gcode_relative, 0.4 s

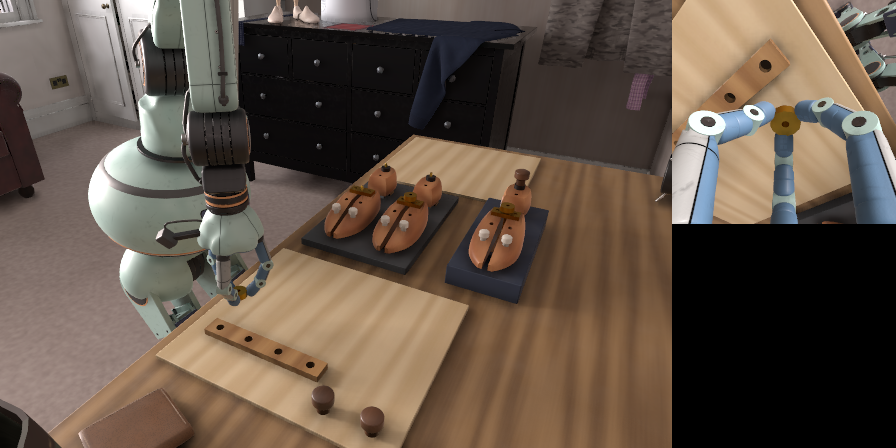R 267 -219 67, 0 -1 -100, -34 94 -1, 21, tips 0 -17 146, 17 10 146, -17 9 146. Base. Camera 701 -684 538, -42 76 -49, 88 48 0

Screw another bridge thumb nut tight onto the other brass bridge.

G91 G1 X2.2 Y64.1 Z7.9 A0.0 B0.0 C15.2 S6.2
